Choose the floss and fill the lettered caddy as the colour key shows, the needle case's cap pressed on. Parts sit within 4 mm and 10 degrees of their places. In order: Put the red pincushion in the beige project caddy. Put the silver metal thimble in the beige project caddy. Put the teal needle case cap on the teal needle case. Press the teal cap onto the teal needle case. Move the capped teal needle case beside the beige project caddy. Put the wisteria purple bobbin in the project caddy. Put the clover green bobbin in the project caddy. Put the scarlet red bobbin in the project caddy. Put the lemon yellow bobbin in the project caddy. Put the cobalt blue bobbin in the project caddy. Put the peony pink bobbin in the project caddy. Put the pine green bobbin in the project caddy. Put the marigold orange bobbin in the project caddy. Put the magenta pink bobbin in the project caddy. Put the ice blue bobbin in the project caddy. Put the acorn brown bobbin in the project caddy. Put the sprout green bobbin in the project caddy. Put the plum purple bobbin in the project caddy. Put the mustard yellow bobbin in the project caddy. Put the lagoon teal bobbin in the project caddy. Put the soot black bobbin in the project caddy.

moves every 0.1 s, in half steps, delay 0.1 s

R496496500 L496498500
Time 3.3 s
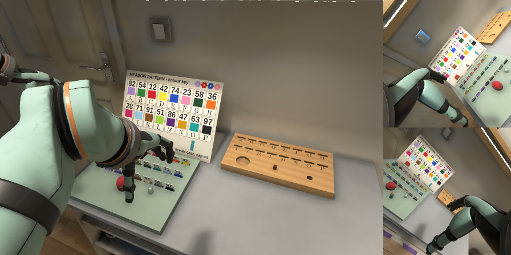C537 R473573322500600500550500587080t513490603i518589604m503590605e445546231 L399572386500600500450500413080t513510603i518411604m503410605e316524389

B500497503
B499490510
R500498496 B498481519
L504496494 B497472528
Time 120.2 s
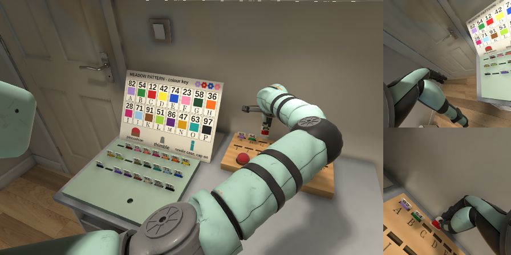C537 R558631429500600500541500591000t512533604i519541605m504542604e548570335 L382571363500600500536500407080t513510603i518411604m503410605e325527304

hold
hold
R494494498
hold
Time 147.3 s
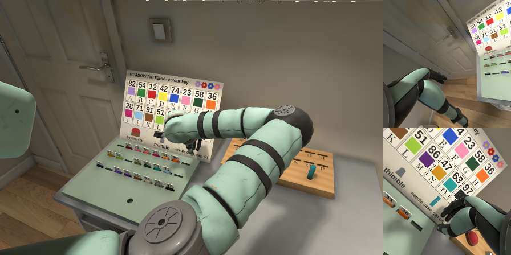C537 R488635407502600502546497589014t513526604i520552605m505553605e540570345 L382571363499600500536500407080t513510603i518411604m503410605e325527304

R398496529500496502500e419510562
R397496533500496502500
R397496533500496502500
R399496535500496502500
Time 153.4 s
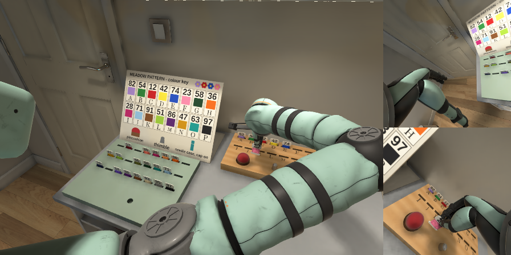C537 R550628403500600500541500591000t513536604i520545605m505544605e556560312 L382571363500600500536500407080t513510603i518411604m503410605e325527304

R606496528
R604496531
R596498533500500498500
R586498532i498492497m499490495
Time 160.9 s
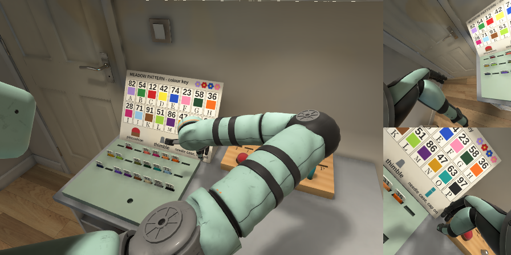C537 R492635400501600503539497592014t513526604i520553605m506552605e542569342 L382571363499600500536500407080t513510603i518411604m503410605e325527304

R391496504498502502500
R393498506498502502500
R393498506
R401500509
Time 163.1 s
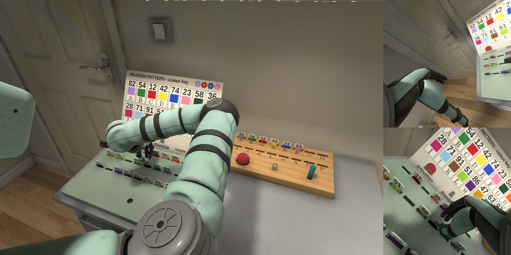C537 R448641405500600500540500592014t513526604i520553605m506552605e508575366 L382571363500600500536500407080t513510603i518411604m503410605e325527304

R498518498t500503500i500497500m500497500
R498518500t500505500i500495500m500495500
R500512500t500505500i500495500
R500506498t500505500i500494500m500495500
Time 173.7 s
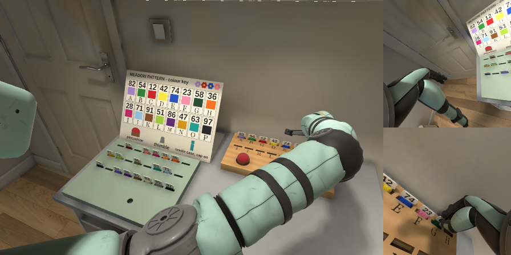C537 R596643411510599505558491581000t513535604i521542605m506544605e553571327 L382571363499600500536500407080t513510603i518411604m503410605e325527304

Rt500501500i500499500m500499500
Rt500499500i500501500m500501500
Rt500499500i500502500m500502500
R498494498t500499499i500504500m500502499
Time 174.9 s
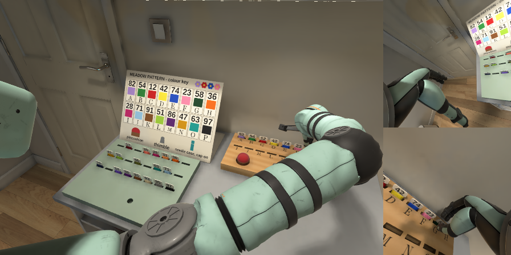C537 R588636408509599504557491581014t513526604i520552605m506553606e555565320 L382571363499600500536500407080t513510603i518411604m503410605e325527304

R396496469498496504500
R394496472498494504500
R394498474498494504500
R391498478498494504500
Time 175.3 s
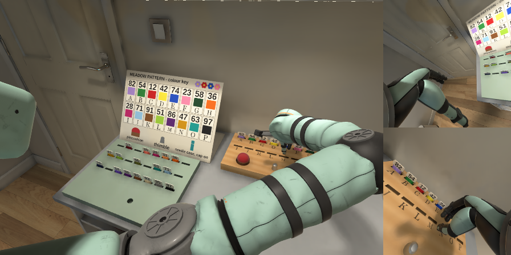C537 R566635402508600505555492583014t513526604i520552605m505553605e556561313 L382571363499600500536500407080t513510603i518411604m503410605e325527304

R391498484498494504500
R391498488496494504500
R390498490496494504500
R392496496498494504500
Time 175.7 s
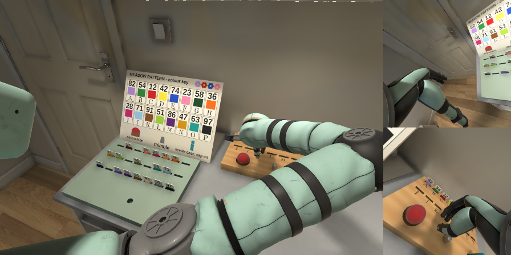C537 R542635399506600503551494586014t513526604i520552605m505553605e555562314 L382571363499600500536500407080t513510603i518411604m503410605e325527304

R392496500498494504500e482508553
R391496504498492504500e476506562
R393496508498492504500e469508568
R393498512498494504500e463510574
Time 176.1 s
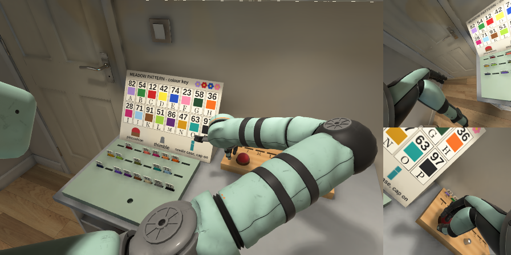C537 R519635399504600502547496588014t513526604i520552605m505553605e552563325 L382571363499600500536500407080t513510603i518411604m503410605e325527304

R395496517498496504500
R394496521500496502500
R396498523500494502500
R404502523
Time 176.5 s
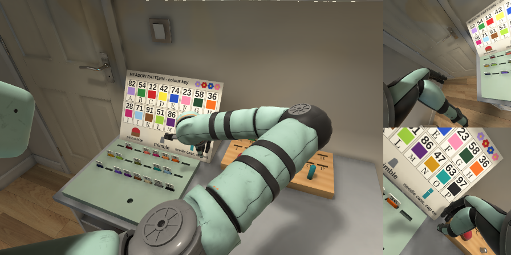C537 R496635403502600501544499590014t513526604i520552605m505553605e543566341 L382571363499600500536500407080t513510603i518411604m503410605e325527304

R414504524500496502500
R432510519
R449516514500498502500e453510537
R469518508
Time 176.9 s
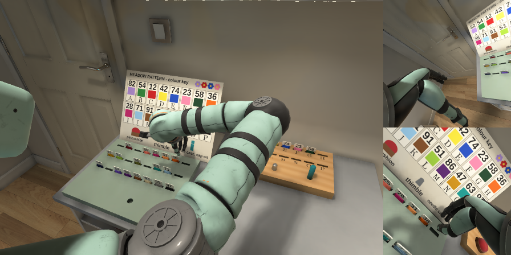C537 R477637409501600500541500591014t513526604i520552605m505553605e530569354 L382571363500600500536500407080t513510603i518411604m503410605e325527304

R488514503
R496508500
hold
hold
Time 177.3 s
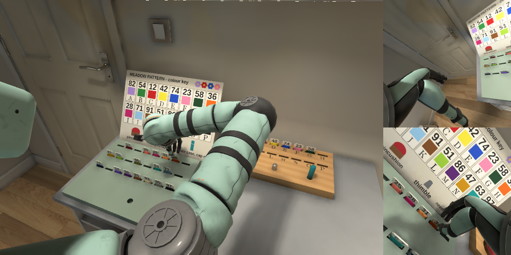C537 R473641410500600500541500591014t513526604i520552605m505553605e526570357 L382571363500600500536500407080t513510603i518411604m503410605e325527304

hold
hold
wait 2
R502496498
hold
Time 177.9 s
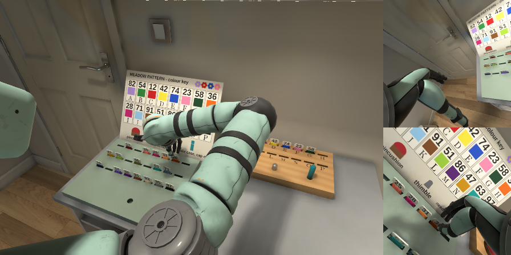C537 R473641410500600500541500591014t513526604i520552605m505553605e526570357 L382571363500600500536500407080t513510603i518411604m503410605e325527304

hold
hold
R500508498
R502518496t500503500i500497500m500497500
R502518498t500505500i500495500m500495500
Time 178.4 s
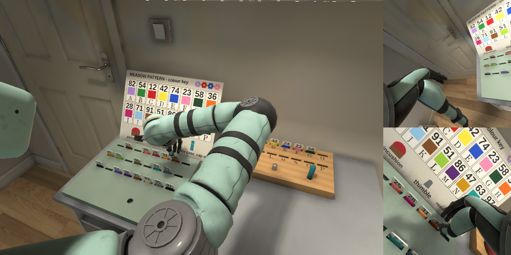C537 R473642410500600500541500591014t513526604i520552605m505553605e526571357 L382571363500600500536500407080t513510603i518411604m503410605e325527304

R500512498t500505500i500495500m500494500
R498506498t500505500i500494500m500494500
Rt500505500i500494500m500494500
R500498498t500505500i500495500m500495500
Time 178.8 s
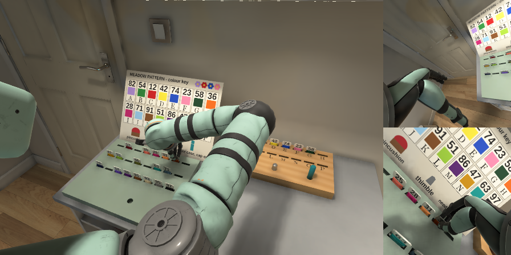C537 R473645410500600500541500591003t513531605i520547606m505547606e526573358 L382571363500600500536500407080t513510603i518411604m503410605e325527304

Rm500498500
Rt500507497i498496498m500497497
R500496498t501514494i497493497m500494496
R500486498t502519491i497491495m499491494
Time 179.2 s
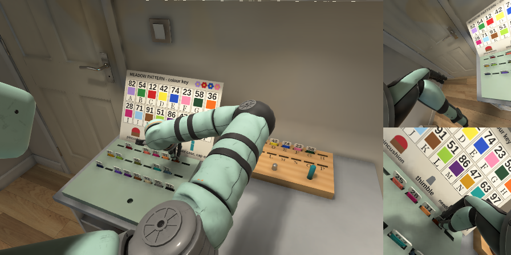C537 R473645410500600500541500591000t513533605i520543606m505544605e526573358 L382571363500600500536500407080t513510603i518411604m503410605e325527304

R500468498
R500448496i498490496m499491495
R502436494
R521436485
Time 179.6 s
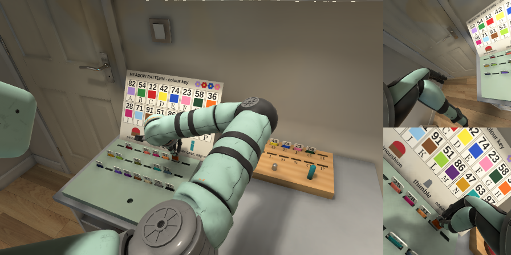C537 R473638410500600500541500591000t513535604i520543605m505543605e528568356 L382571363500600500536500407080t513510603i518411604m503410605e325527304

R546446477
R574464469
R597480467
R606490469
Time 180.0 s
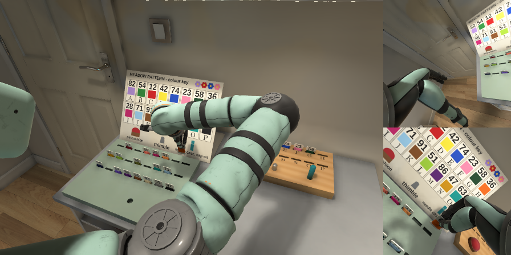C537 R483629406500600500541500591000t513535604i520543605m506543605e536564348 L382571363500600500536500407080t513510603i518411604m503410605e325527304

R608494476
R607496484
R607498488
R609498490
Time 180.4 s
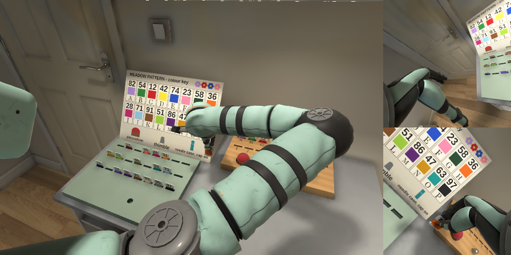C537 R509628401500600500541500591000t513535604i520543606m506543605e552562325 L382571363500600500536500407080t513510603i518411604m503410605e325527304

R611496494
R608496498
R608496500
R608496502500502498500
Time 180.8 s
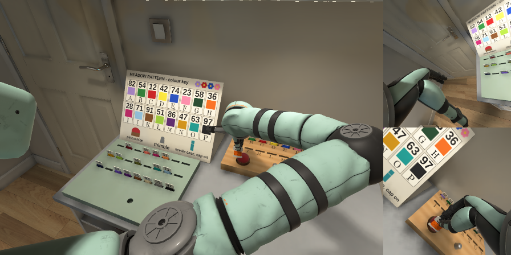C537 R531628400500600500541500591000t513535604i520543606m506543605e555561315 L382571363500600500536500407080t513510603i518411604m503410605e325527304

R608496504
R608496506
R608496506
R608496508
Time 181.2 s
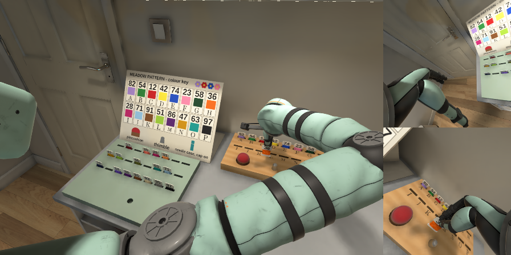C537 R558628401500600499541501591000t513538603i520541605m506541604e556560309 L382571363500600500536500407080t513510603i518411604m503410605e325527304

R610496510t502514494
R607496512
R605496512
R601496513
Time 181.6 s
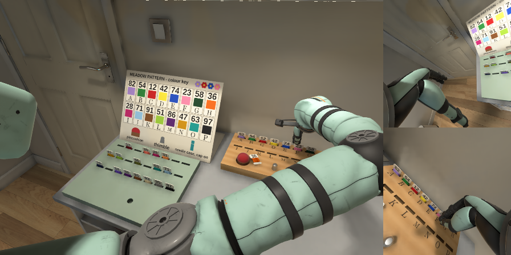C537 R580628403500600499541501591000t513539603i520542605m506541604e556562313 L382571363500600500536500407080t513510603i518411604m503410605e325527304

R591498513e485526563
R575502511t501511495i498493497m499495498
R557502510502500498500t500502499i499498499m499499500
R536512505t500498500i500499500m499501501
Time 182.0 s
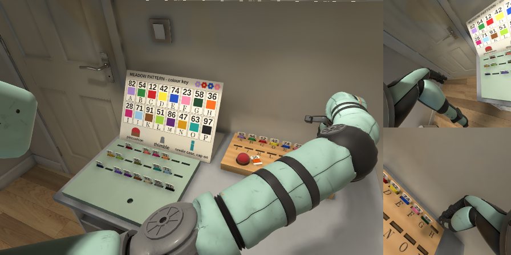C537 R600628406500600500542500591000t513539603i520542605m506541604e553567324 L382571363499600500536500407080t513510603i518411604m503410605e325527304

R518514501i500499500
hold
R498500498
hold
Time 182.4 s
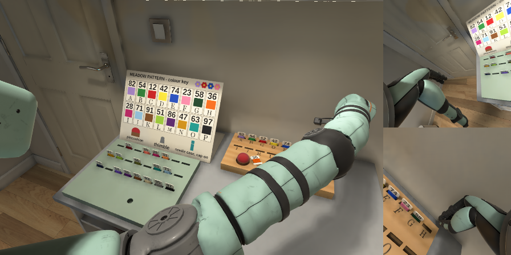C537 R606631407500600500541500591000t513536603i521542606m505542605e552573330 L382571363499600500536500407080t513510603i518411604m503410605e325527304

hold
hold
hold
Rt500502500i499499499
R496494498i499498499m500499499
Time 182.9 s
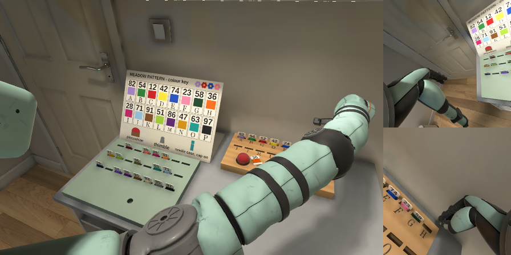C537 R606631407500600500542500591000t513536603i521542606m505542605e551573330 L382571363499600500536500407080t513510603i518411604m503410605e325527304

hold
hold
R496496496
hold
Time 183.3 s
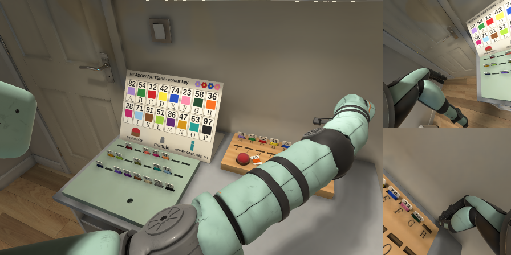C537 R606631407500600500542500591000t513536604i520542605m505542604e551573330 L382571363499600500536500407080t513510603i518411604m503410605e325527304

hold
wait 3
R476492496
R452490495
R436490493
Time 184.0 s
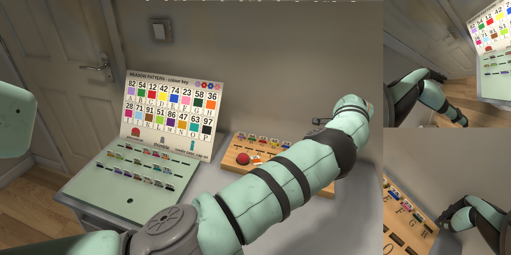C537 R604631407500600500542500591000t513536604i520542605m505542604e552571328 L382571363499600500536500407080t513510603i518411604m503410605e325527304

R428494493
R422496492
R418496494
R416496494
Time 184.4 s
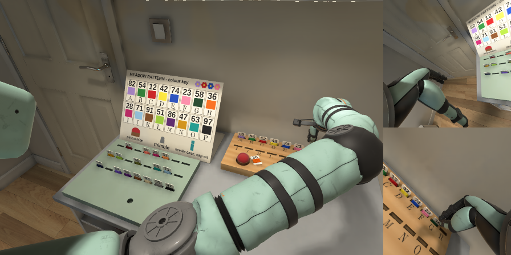C537 R587630406501600501542499591000t513536604i520542605m505542604e555563317 L382571363499600500536500407080t513510603i518411604m503410605e325527304

R414494492
R416494492
R418496492
R422496494
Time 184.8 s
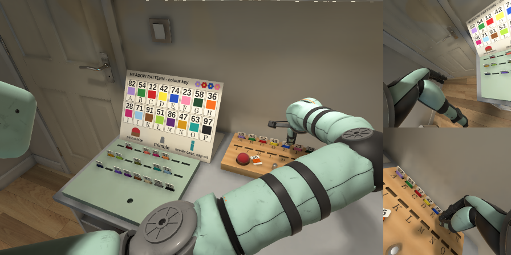C537 R571630405501600500542499591000t513536604i520542605m505542604e556562314 L382571363499600500536500407080t513510603i518411604m503410605e325527304

R428498495
R436496495
R446496494
R468496496
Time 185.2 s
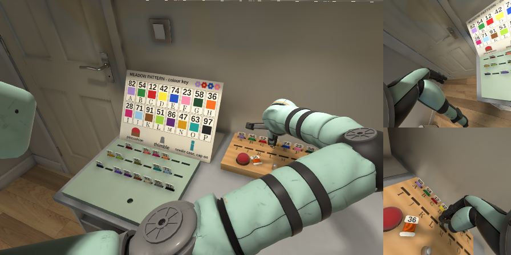C537 R554630405501600500542499591000t513536604i520542605m505542604e556561313 L382571363499600500536500407080t513510603i518411604m503410605e325527304

hold
hold
hold
R498496498
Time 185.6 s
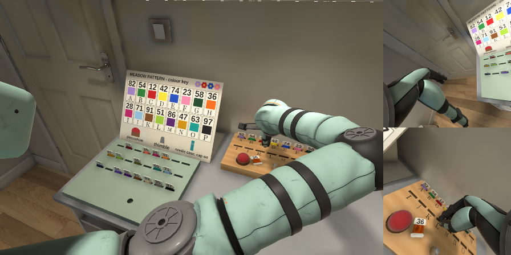C537 R552630404500600500542500591000t513536604i520542605m505542604e555561314 L382571363499600500536500407080t513510603i518411604m503410605e325527304

Rm500499500
Rt500497501i500505501m500498499
Rt499482503i500520503m499491487
Rt500473503i497536501m499490471
Rt499466501i494538498m500496464
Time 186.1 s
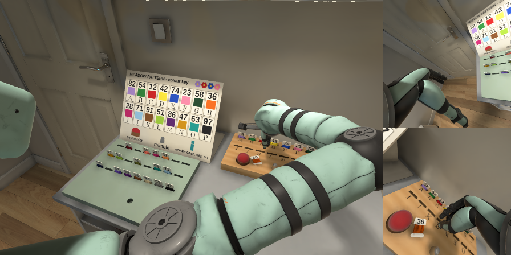C537 R551630404500600500542500591012t513522606i520561608m504533590e555561314 L382571363500600500536500407080t513510603i518411604m503410605e325527304

Rt500468497i494526496m501502474
Rt500478496i495514496
Ri497506498
Rm500502497
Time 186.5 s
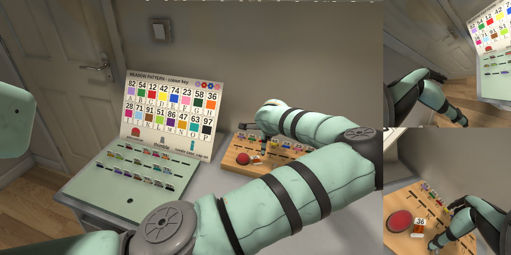C537 R552630404500600500542500591055t512493604i514587604m505535565e555561314 L382571363499600500536500407080t513510603i518411604m503410605e325527304

hold
Rt500499500
hold
hold
hold
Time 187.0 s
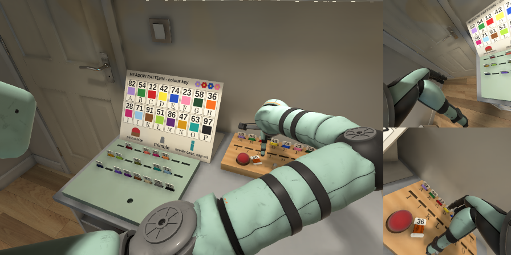C537 R552630404500600500542500591061t512489603i513589604m505536562e555561314 L382571363499600500536500407080t513510603i518411604m503410605e325527304

hold
R490498495500492500500t500505501i500491499
R482500495500484500500t500509500i500484492
R480504495500480500500t500511496i500485489
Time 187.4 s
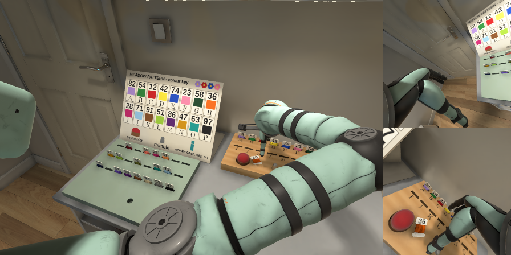C537 R550631404500600500538500593055t513492604i513583604m505536562e556561313 L382571363499600500536500407080t513510603i518411604m503410605e325527304

R482508497500476500500t500513489i500496494
R484514497500474500500t501509491i500500498
R486518495500472502500t500504500i500496499
R490520495500472502500t500498500i500498497
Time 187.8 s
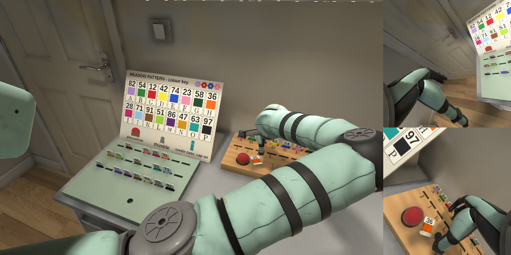C537 R546635404500600500517500599035t513507596i513572596m505536562e556561313 L382571363500600500536500407080t513510603i518411604m503410605e325527304

R492522497500472500500t500501499i500499500
R494522498502474500500t500507497i500496501m500500499
R496520498502476502500t500500497i500501499m501500500
R496516498500478500500t500499500i500499499
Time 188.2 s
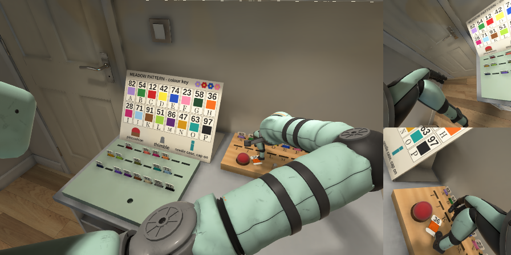C537 R546639404499600500500500600031t513509595i513569595m505537562e556562315 L382571363500600500536500407080t513510603i518411604m503410605e325527304

R498512498500482500500t500503500i501496498m500500498
R498506498500490500500t500499500i500501500m500500501
Rt500503499i500498499m500500499
Rt500505499i500496499m500500497
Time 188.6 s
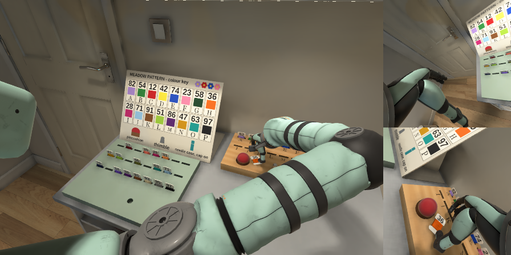C537 R545642404499600500489500599030t513509595i513568594m505536562e555563316 L382571363499600500536500407080t513510603i518411604m503410605e325527304

Rm500500497
Rt500497498i500505500m500500502
hold
hold
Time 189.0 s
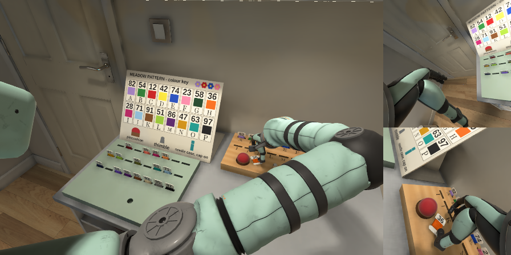C537 R545642404499600500489500599030t513510593i513569593m505536561e555563316 L382571363499600500536500407080t513510603i518411604m503410605e325527304

hold
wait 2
R498502496
R498510496
R498520496500498500500
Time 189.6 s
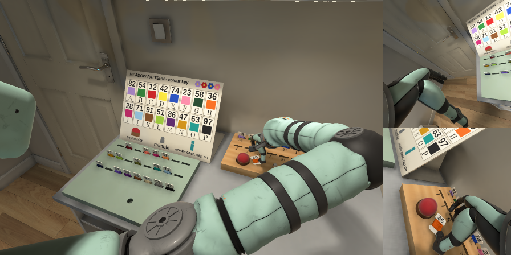C537 R545643403499600500489500599033t513508592i513571593m505537562e555564317 L382571363499600500536500407080t513510603i518411604m503410605e325527304

R500524498
R498520498
R498512498
R498506498502500500500
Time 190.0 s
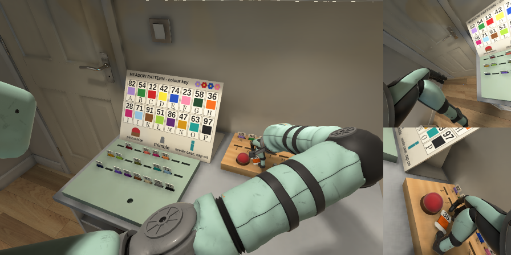C537 R545648403499600500488500599033t513508592i513571593m505537562e555565319 L382571363499600500536500407080t513510603i518411604m503410605e325527304

R498502498
R498502498
Rt501499500
Ri499499501
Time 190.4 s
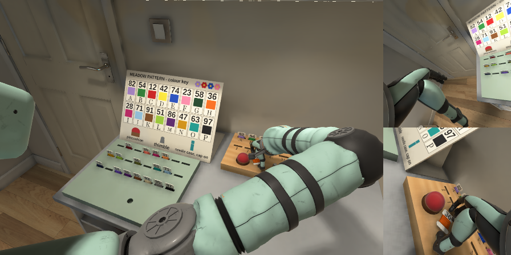C537 R545649403499600500488500599033t513508592i513571593m505537562e555565319 L382571363500600500536500407080t513510603i518411604m503410605e325527304

Rt501499501
hold
R500502496
Rt501503499i500497499
Rt501505498i501495498
hold
Rt500504499
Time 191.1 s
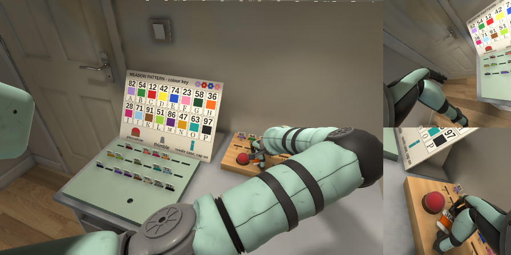C537 R545649403499600500488499599030t513510591i513569592m505537562e555565319 L382571363500600500536500407080t513510603i518411604m503410605e325527304

Rt500505500i501495500
hold
Rt500500501i500500501
Rt500501500i500499500m500500499
Rt500503499i500497499m500500497
Rt500503499
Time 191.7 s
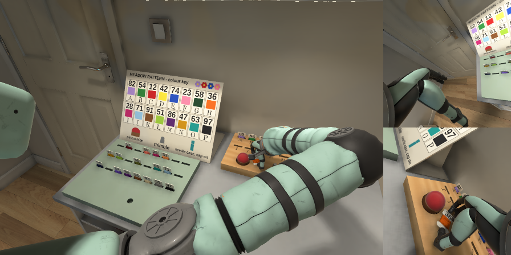C537 R545650403499600500488499599024t513514590i513565591m505537561e555565319 L382571363500600500536500407080t513510603i518411604m503410605e325527304

Rt500504499i500496499m500500497
Rm500500497
hold
Rm500500497
hold
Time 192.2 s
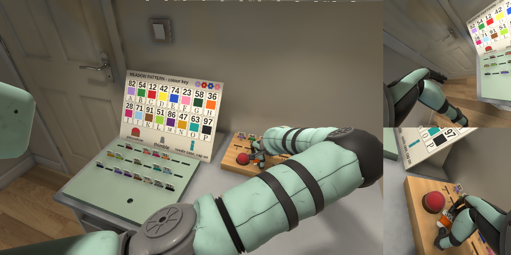C537 R545650403499600500488499599023t513515590i513564591m505537557e555565319 L382571363500600500536500407080t513510603i518411604m503410605e325527304

R498498498
R498492498t501502500m500501498
R500484498
R498476498
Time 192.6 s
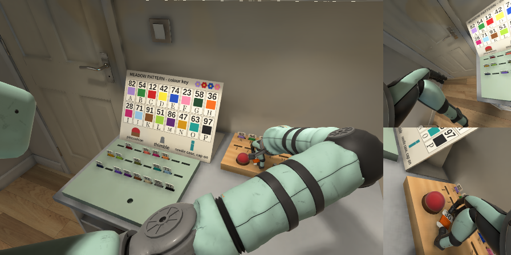C537 R546648403499600500488500599023t514515590i514564591m505537554e555565318 L382571363499600500536500407080t513510603i518411604m503410605e325527304

R498472498
R498470498t500503500i500496500
R498470498
R498472498
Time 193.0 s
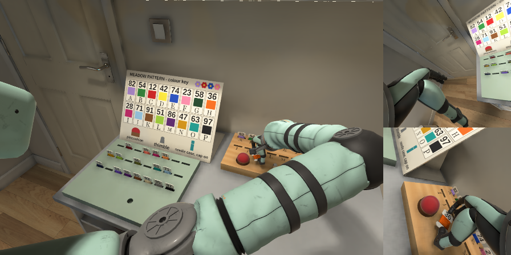C537 R545644403499600500488500599023t514515590i513563591m505538554e555564317 L382571363500600500536500407080t513510603i518411604m503410605e325527304

R498474498
R498482498
hold
hold
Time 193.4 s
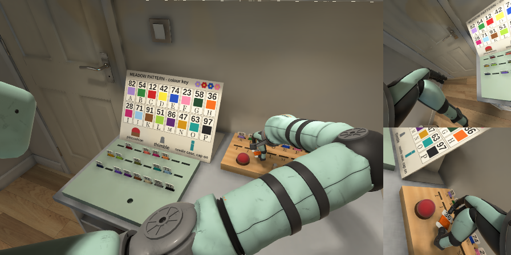C537 R545640403499600500488500599023t514515591i513563592m505538554e556563315 L382571363499600500536500407080t513510603i518411604m503410605e325527304

hold
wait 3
R498494496502500498500
R498492496506500498500
R498492494508500499500
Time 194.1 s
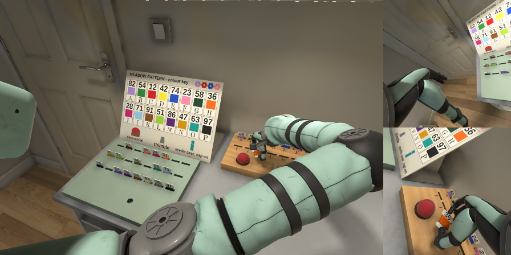C537 R545640403500600502488498599023t514515591i513563592m505538554e556562315 L382571363499600500536500407080t513510603i518411604m503410605e325527304

R498492494508500499500
R496492494508500497500
R497494492508500497500
R497494492508500497500
